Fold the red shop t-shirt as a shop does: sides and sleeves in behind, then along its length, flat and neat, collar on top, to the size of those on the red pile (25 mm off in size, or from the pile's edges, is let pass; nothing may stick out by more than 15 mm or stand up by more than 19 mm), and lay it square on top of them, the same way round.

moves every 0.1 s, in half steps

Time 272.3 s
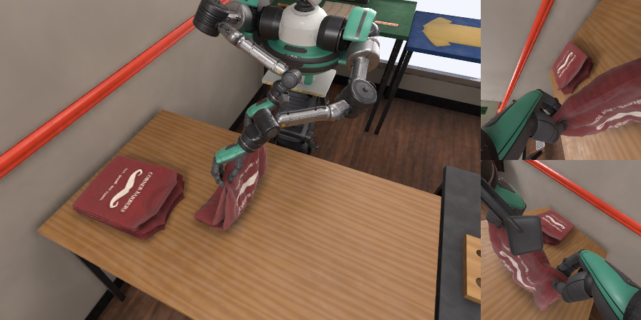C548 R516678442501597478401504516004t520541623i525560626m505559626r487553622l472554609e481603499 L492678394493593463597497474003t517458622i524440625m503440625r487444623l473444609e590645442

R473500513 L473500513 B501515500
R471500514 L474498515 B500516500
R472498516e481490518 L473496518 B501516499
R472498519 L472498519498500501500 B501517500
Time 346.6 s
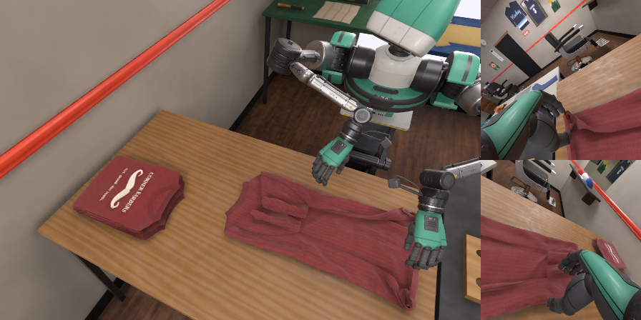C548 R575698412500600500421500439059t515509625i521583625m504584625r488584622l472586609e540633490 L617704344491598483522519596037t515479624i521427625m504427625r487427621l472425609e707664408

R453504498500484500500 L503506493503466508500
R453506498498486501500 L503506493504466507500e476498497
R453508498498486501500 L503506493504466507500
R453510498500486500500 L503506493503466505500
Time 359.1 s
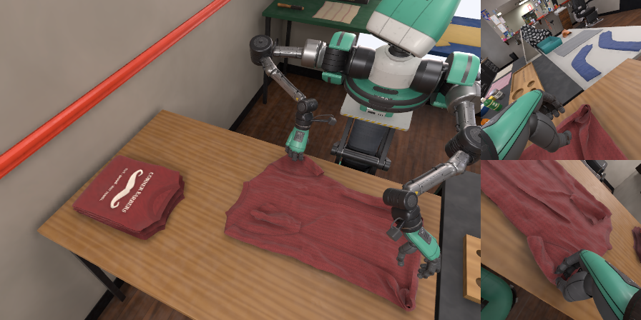C548 R563731467513595527458530414000t516548620i524559625m504558624r487554622l473556609e525658547 L620711337491598482419503559037t515479624i521427625m504427625r487427621l472425609e672666411

R501506502t502513493i496486495m500495498r500502500l499502500
Rt500498501i497495498m500499500r500505500l500505500
Rt499481504i498506500m500508501r500508499l498512500
R500496500t500475504i499511500m500512501r500512500l499512500
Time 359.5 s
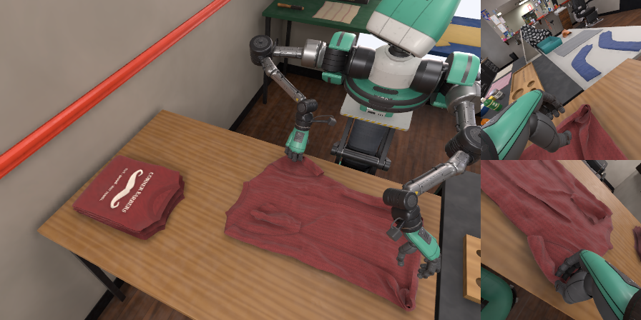C548 R563731467513595527458530414010t515537623i521562625m504563625r487560621l471564610e525658547 L620711337491598482419504559037t515479624i521427625m504427625r487427621l472425609e672666411

Rt500477503i499512501m500511501r500512500l500510500
Rt500490501i500506500m500505500l501506500
Rt500499500i500501500
Ri500499500m500499500
hold
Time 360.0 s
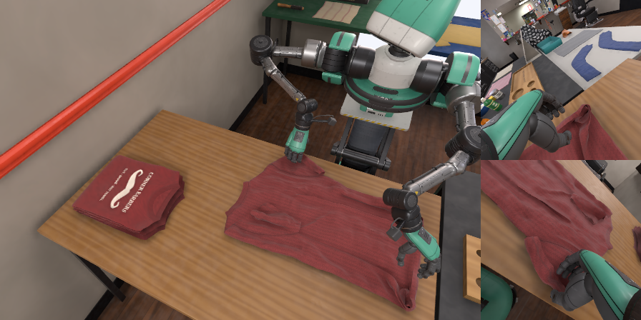C548 R563731467513595527458530414031t515524624i521570626m504570625r487570621l472572610e525658547 L619711337491598482419504559037t515479624i521427625m504427625r487427621l472425609e672666411

R500492500t500496500i500504500m500504500r500504500l500504500
R500476500502500499500t500496500i500504500m500504500
R499460498
R498450497504500499500
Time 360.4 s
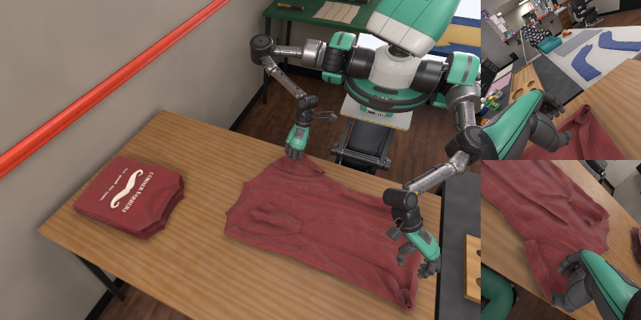C548 R563725467514595528458531415039t515520624i521574626m504574625r487574621l472576610e525657548 L619711337491598482419504559037t515479624i521427625m504427625r487427621l472425609e672666411

R499446496
R498450494
R497458492
R495470489
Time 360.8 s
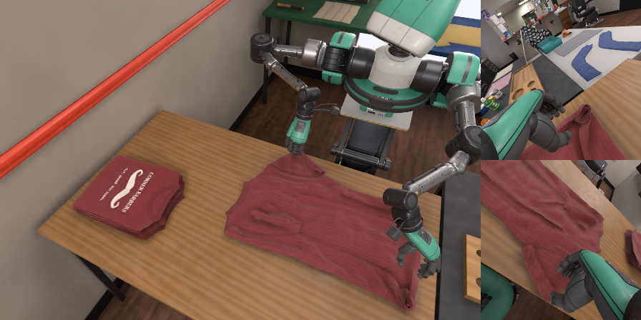C548 R563716465514595529458532415039t515520624i521574626m504574625r487574621l472576610e525655548 L620711337491598482419504559037t515479624i521427625m504427625r487427621l472425609e672666411

R490480481498498501500
R482486469492498503500
R474488457489500505500
R466490446486500507500
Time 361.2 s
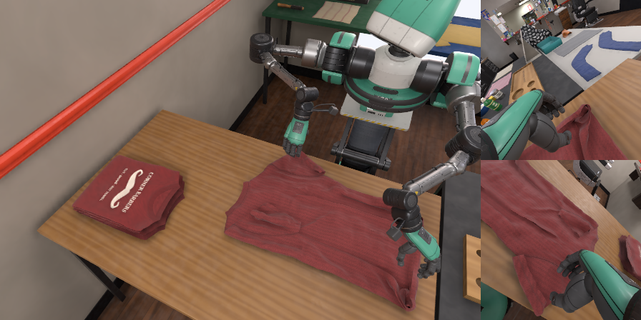C548 R558713458511597524458526413039t515520624i521574626m504574625r487574621l472576610e525654545 L620711337492598482419504559037t515479624i521427625m504427625r487427621l472425609e672666411

R461490434484500508500
R458492429484500508500e493484468
R457496428484500508500e496482464
R458496429486500507500e496484464
